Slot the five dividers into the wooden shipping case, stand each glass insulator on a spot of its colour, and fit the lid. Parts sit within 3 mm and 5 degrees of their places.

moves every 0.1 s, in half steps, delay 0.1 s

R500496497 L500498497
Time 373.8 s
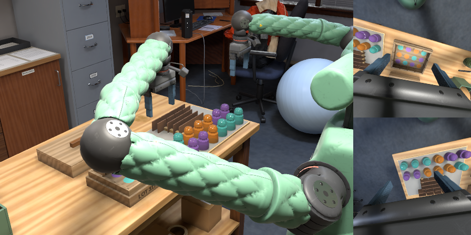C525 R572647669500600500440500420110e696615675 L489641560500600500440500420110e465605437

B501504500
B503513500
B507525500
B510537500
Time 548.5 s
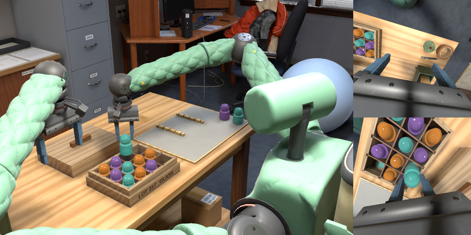C525 R453685590500600500401500489040e570610634 L422641492500600500440500420110e418616370

R507498504
hold
R504496502
hold
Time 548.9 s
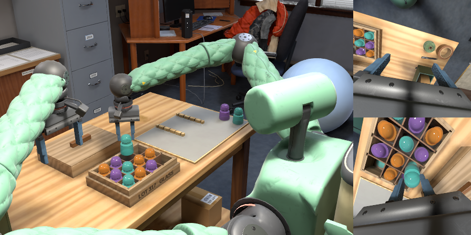C525 R453685591500600500401500489040e571610634 L422641492500600500440500420110e418616370

hold
R504508500
R504520500
R504528500
R502528501
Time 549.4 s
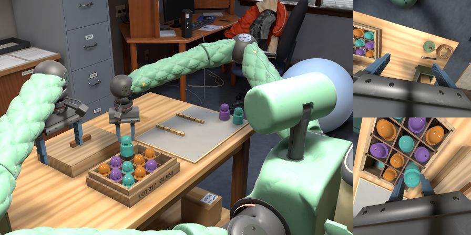C525 R454688591500600500401500489040e571612635 L422641492500600500440500420110e418616370

R502534501
R502540501e481520501
R504544500
R504540500
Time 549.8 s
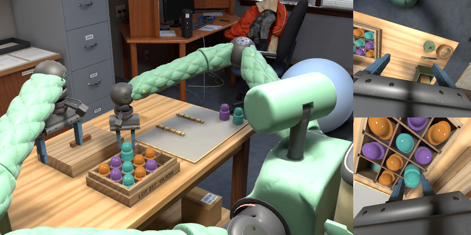C525 R453696591500600500401500489040e569615636 L422641492500600500440500420110e418616370

R503530499
R502520501
hold
hold
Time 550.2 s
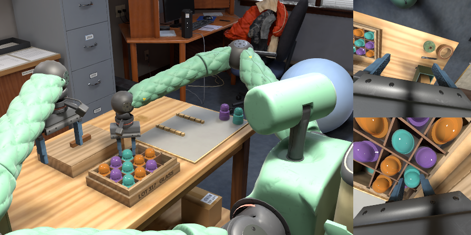C525 R453702591500600500401500489040e568617636 L422641492500600500440500420110e418616370

R504500500500500500516
hold
hold
hold
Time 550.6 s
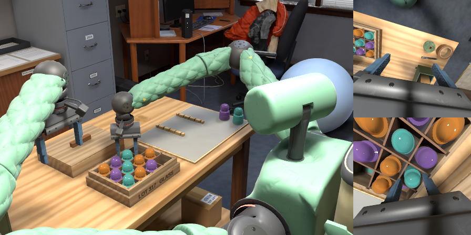C525 R454703591500600500401500489056e568618637 L422641492500600500440500420110e418616370

R503494499
R503478499
R505458503
R518448517e516484500
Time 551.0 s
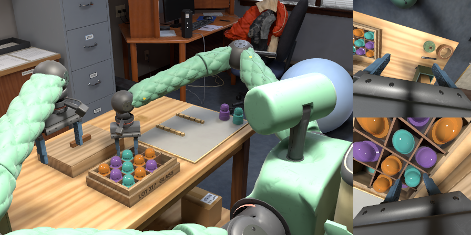C525 R454699591500600500401500489056e569616636 L422641492500600500440500420110e418616370

R535448532
R559460554
R577476573e583512524
R588488586e593520525
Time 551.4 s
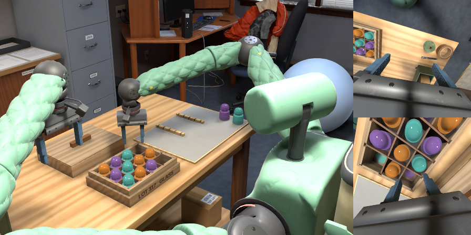C525 R464691601500600500401500489056e583615639 L422641492500600500440500420110e418616370

R588494586e592522522
R587496583
R586496580
R589498584e590534514
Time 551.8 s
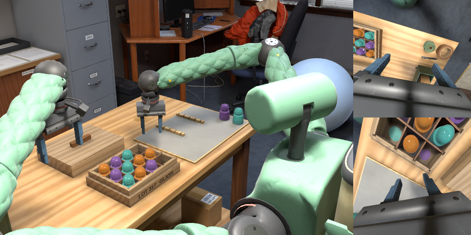C525 R481691618500600500401500489056e605620644 L422641492500600500440500420110e418616370

R589498584e588530509
R585496582e581532505
R586498580e580534502
R587498583e580536500
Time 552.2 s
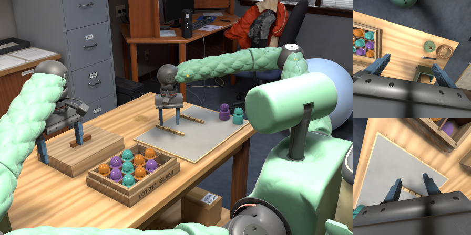C525 R497691633500600500401500489056e621625645 L422641493500600500440500420110e418616370

R585496582e574534497
R587498583e571538495
R585496582e566534492
R586496580
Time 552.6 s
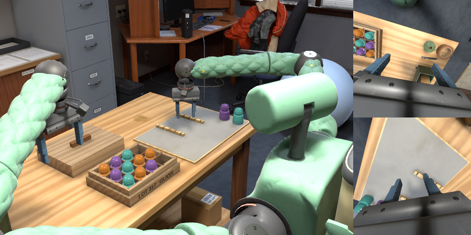C525 R515691651500600500401500489056e639633644 L422641493500600500440500420110e418616370

R585496579
R585496579
R585496582e552532487
R585496582e546526486
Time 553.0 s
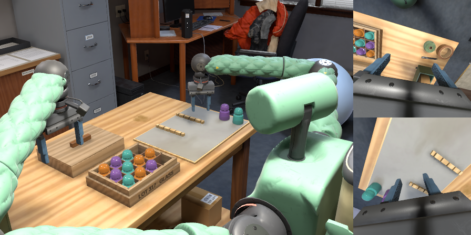C525 R534691670500600499401500489056e658643640 L423641493500600500440500420110e418616370

R586496580e542524486
R586498578
R583496578
R577502573
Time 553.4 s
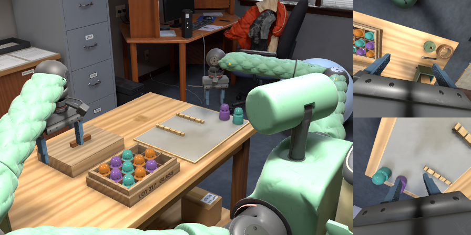C525 R550691685500600500401500489056e665648637 L422641493500600500440500420110e418617370

R562504558
R543508539
R526508523
R511506508
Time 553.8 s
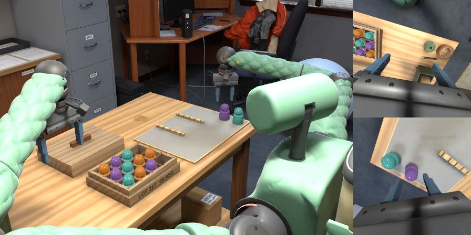C525 R561693696500600500401500489056e671654635 L422641493500600500440500420110e418617370

hold
hold
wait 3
R498494495
R497494494
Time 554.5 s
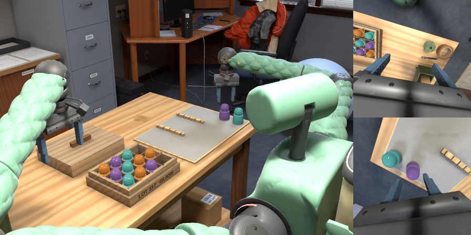C525 R562694697500600500401500489056e672654635 L422641493500600500440500420110e418617370

hold
hold
hold
R502508496
R500520496
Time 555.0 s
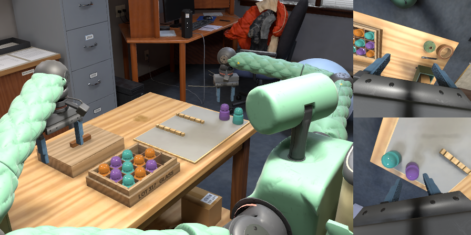C525 R562694696500600500401500489056e671654635 L422641493500600500440500420110e418617370

R499532497
R499532497
R501526498
R501514498502500501460
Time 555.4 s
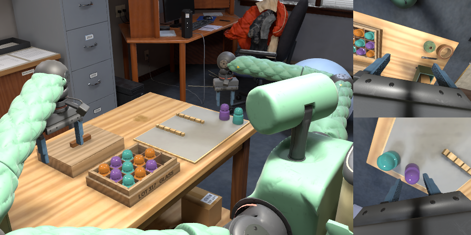C525 R561700696500600500401500489056e672655635 L422641493500600500440500420110e418617370

R499504497502500501460
R500500496500500500460
R500498496500500500460
R499498497500500500490
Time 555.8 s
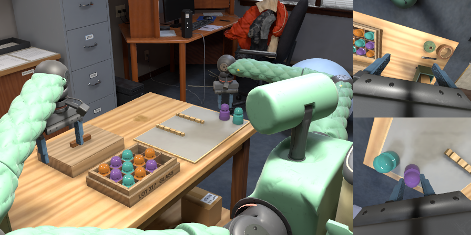C525 R561702696500600500401500489040e672656635 L422641493500600500440500420110e418617370

R499498497500500500490
R499498497500500500490
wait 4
R502478496e492482502
R500454496e488480505
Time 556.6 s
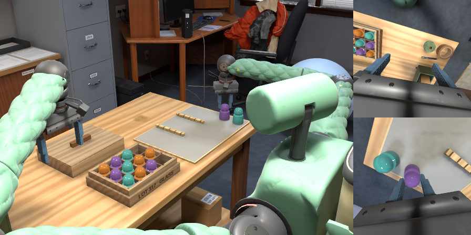C525 R561702696500600500401500489040e672656635 L422641493500600500440500420110e418617370

R498418495e483474507
R494398490
R478394477
R460414460
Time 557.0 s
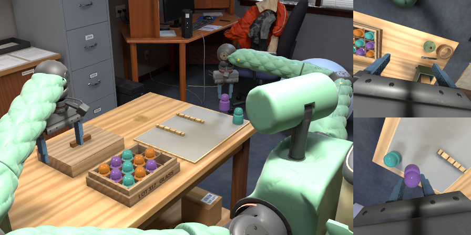C525 R560684694500600500401500489040e670650635 L422641493500600500440500420110e418617370

R439442440
R424464425
R417484417e448458517
R416490416e446458516
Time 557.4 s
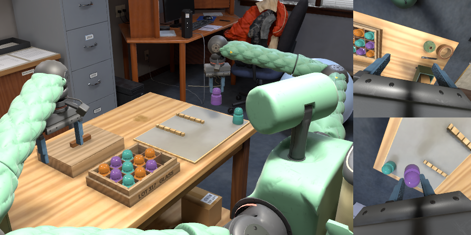C525 R547676683500600501401500489040e665646637 L422641493500600500440500420110e418617370

R416492416e439458517
R416496416e434460517
R413496413e428456516
R414496415e426458515
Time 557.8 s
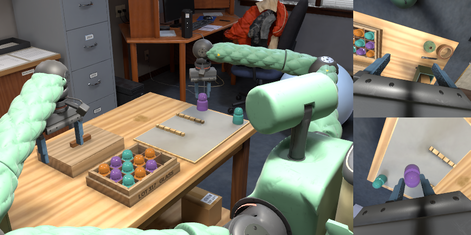C525 R528676664500600501401500489040e651636641 L422641493500600500440500420110e418616370

R413496413e420456514
R417496417e416458512
R416496416e411458509
R414494415e406458506
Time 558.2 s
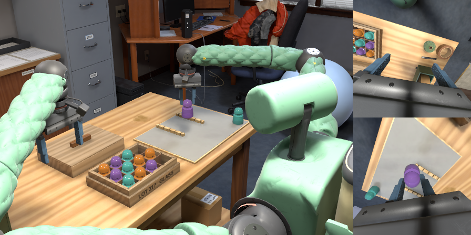C525 R510676648500600500401500489040e636627643 L422641493500600500440500420110e418616370

R414494415e402460504
R414494415e399462503
R416496416e396464499
R416496416e394466495
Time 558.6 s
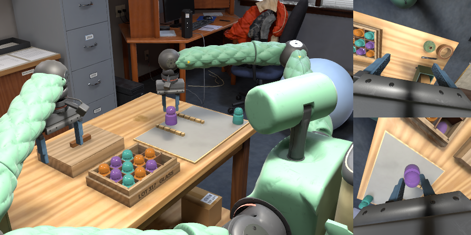C525 R492676630500600500401500489040e618619643 L422641493500600500440500420110e418616370

R417496417e394470491
R416496416e389470486
R417498417e389474483
R420502421e390480482
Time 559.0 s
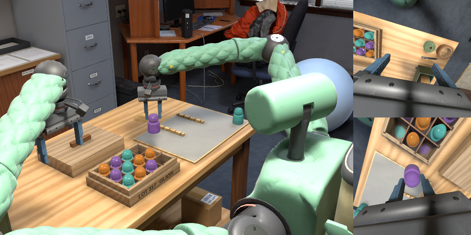C525 R475676614500600501401501489040e598612640 L422641493500600500440500420110e418616370

R431518434e404492485
R451532451e424506489
R476534473e450514496
R492528489e470516500
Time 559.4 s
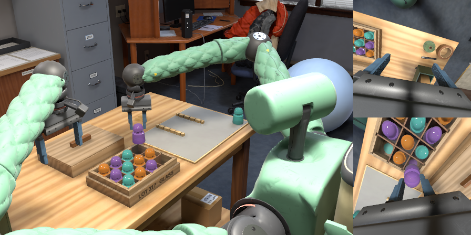C525 R463683603501600501401501489040e584611638 L422641492500600500440500420110e418616370

R502512501e485514503
R504502500e486510501
Re487506500
hold
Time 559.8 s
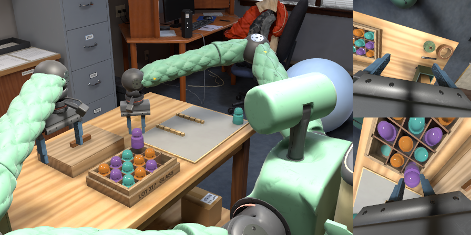C525 R463685602500600500401500489040e583612638 L422641492500600500440500420110e418616370

R502496501
hold
R504496502
R504498505
hold
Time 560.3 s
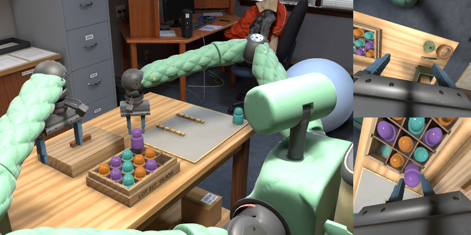C525 R463685603500600500401500489040e583612638 L422641492500600500440500420110e418616370

hold
hold
R504506500
R504518500
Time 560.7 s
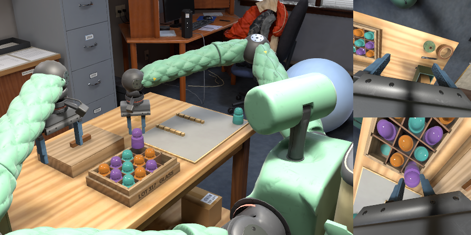C525 R463686603500600501401500489040e584612639 L422641492500600500440500420110e418616370

R504526500
R504528500
R502534501e483514502
R502542501
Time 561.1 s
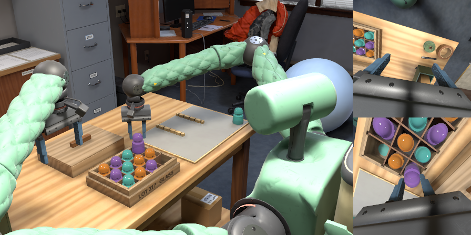C525 R463692603500600500401500489040e583615639 L422641492500600500440500420110e418616370

R503544499
R503542499
R503530499
R504516502
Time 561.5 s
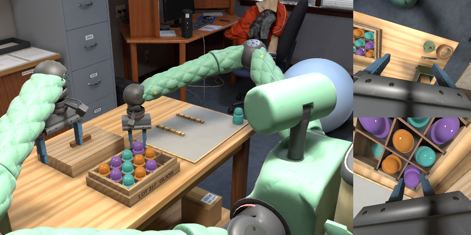C525 R463701603500600500401500489040e582618640 L422641492500600500440500420110e418616370

R504506500
R503500499
hold
hold
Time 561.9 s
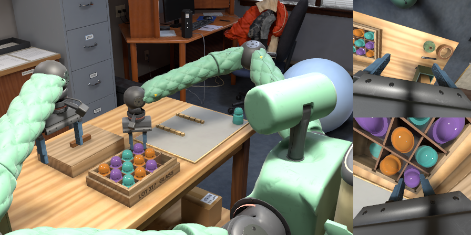C525 R463702603500600501401500489040e581619641 L422641492500600500440500420110e418616370

R503500499500500500516
hold
hold
hold
R503494499
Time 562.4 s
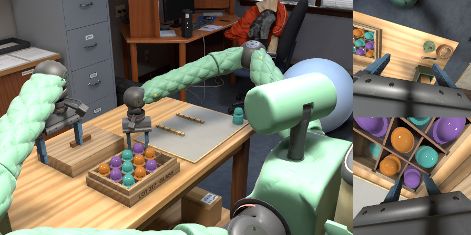C525 R463703603500600501401500489056e581619641 L422641492500600500440500420110e418616370

R503478499
R504462502
R517452511e513486498
R533450522e531486501
